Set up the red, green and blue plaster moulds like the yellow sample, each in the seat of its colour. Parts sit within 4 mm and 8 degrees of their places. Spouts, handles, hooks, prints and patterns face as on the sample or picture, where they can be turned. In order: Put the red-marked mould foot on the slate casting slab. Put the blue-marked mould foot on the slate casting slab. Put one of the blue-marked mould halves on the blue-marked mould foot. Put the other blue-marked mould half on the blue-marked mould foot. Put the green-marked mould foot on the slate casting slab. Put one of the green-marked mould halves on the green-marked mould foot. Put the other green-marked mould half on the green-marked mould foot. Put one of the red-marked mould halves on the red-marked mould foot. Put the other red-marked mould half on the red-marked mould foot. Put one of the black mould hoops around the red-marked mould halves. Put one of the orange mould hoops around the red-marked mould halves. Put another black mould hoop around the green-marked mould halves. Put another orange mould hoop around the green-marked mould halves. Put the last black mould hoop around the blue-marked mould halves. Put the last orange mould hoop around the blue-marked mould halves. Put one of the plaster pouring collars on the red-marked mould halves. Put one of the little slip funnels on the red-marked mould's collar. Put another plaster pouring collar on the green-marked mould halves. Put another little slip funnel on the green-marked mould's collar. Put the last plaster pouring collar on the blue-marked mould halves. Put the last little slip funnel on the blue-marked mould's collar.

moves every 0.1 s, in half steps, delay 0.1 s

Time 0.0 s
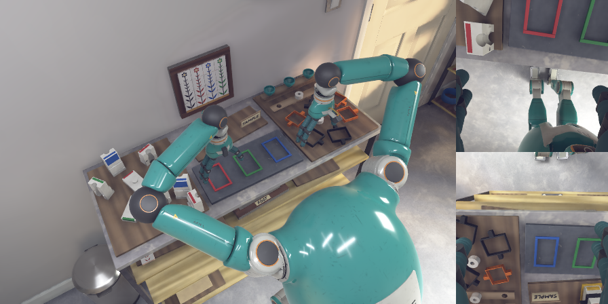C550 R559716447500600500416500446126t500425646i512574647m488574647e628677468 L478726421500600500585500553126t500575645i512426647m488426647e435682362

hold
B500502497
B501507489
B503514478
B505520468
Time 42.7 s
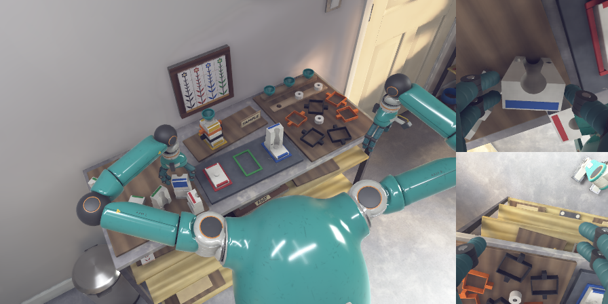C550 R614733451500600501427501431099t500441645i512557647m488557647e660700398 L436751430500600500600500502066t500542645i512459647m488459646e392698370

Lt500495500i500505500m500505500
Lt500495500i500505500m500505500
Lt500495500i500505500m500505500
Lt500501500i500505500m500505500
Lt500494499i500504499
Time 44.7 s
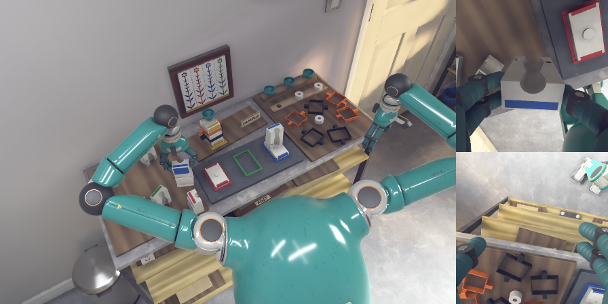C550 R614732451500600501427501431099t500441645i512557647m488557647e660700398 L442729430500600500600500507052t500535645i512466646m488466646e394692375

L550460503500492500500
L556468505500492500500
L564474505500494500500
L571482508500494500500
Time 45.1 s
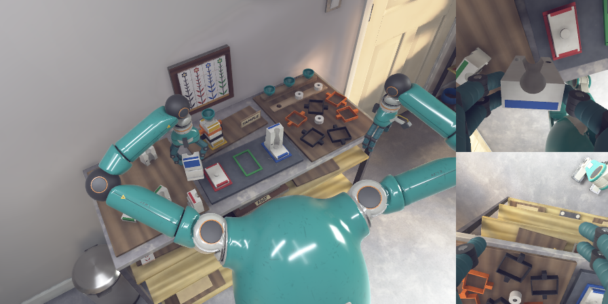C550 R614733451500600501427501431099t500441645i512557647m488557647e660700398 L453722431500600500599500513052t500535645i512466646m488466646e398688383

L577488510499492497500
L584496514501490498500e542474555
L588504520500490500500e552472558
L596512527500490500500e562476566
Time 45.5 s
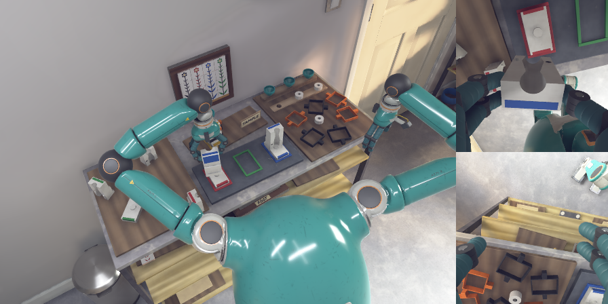C550 R614732451500600501427501431099t500441645i512557647m488557647e660700398 L470720433500600500598500519052t500535645i512466646m488466646e406683395

L601516531500488500500e569482571
L601516537501488498500e576486569
L599516543501488498500e579490564
L595518548500488500500e585494559
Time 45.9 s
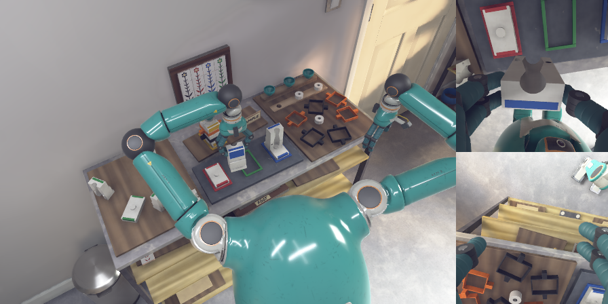C550 R614733451500600501427501431099t500441645i512557647m488557647e660700398 L492724441500600500596500528052t500535645i512466646m488466646e421678410

L594516554500488500500e587496554
L590518559501488498500e589504550
L586520562503488499500e589508544
L581524566502488501500e590516540
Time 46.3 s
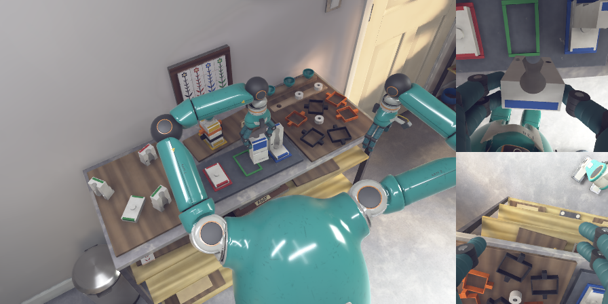C550 R614733451500600501427501431099t500441645i512557647m488557647e660700398 L512729452500600499593500536052t500535645i512466646m488466646e440678422

L576526567500490500500e590518533
L567528564501490498500
L553530554503492499500
L537532540
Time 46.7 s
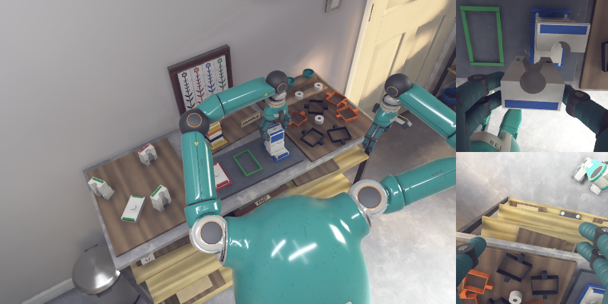C550 R614733451500600501427501431099t500441645i512557647m488557647e660700398 L529736468500600499590500544052t500535645i512466646m488466646e463684431

L523532525
L511528512
L502520505
L500510500
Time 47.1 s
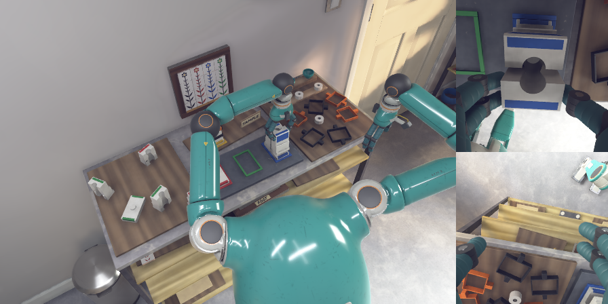C550 R614733451500600501427501431099t500441645i512557647m488557647e660700398 L532742471500600500590500544052t500535645i512466646m488466646e467687433

hold
hold
hold
L498502499498498499500
L500506500497498501500
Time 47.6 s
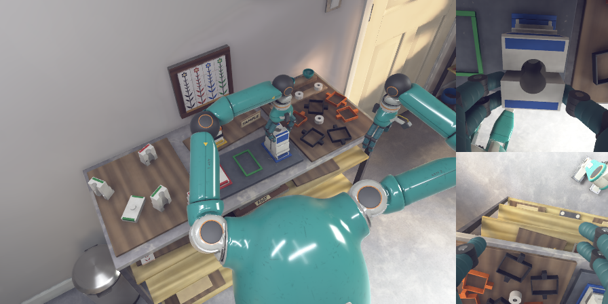C550 R614733451500600501427501431099t500441645i512557647m488557647e660700398 L532743471500600500590500544052t500535645i512466646m488466646e467688433

L499508502
L499506502
L497502503
L496498505
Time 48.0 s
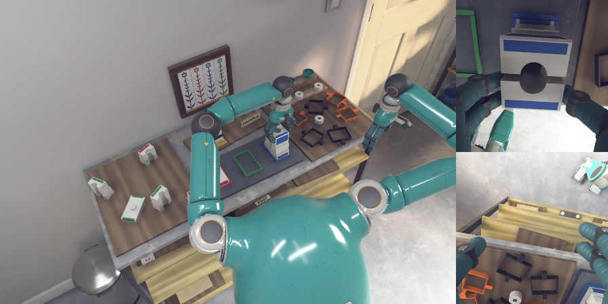C550 R614733451500600501427501431099t500441645i512557647m488557647e660700398 L532745472500600499589501545052t500535645i512466646m488466646e467689434

L496498505
L499498504
L499498502
hold
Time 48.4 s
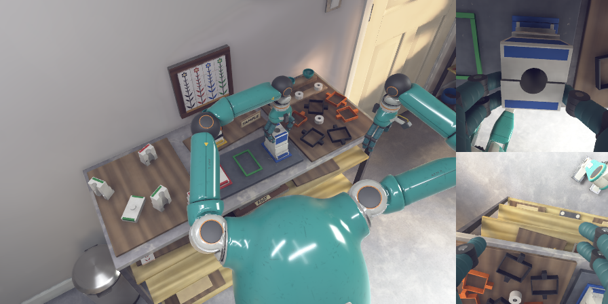C550 R614733451500600501427501431099t500441645i512557647m488557647e660700398 L531746472500600499589501545052t500535645i512466646m488466646e467689434

hold
hold
L499500502t500483496i500514497m500514497
Lt500499500i500501500m500501500
Lt500501500i500499500m500499500
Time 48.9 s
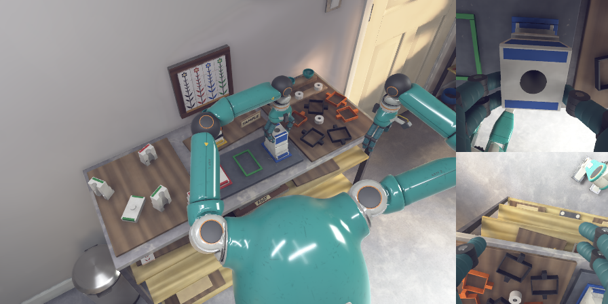C550 R614733451500600501427501431099t500441645i512557647m488557647e660700398 L531746473500600499589501545053t500536645i512465647m488465647e467690434

Lt500502500i500497500m500497500
Lt500503500i500496500m500496500
Lt500507500i500492500m500492500
Lt500508500
Lt500506500
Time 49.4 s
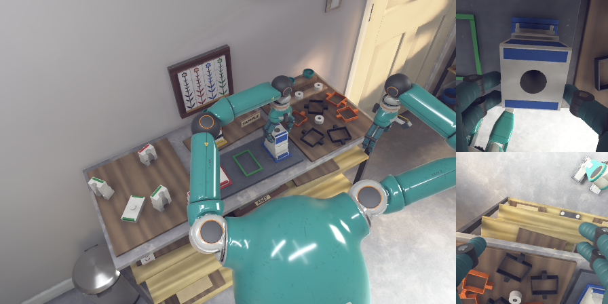C550 R614733451500600501427501431099t500441645i512557647m488557647e660700398 L531746473500600499589501545068t500543645i512458647m488458647e467690434

Lt500502500
hold
L501486498
L499464497
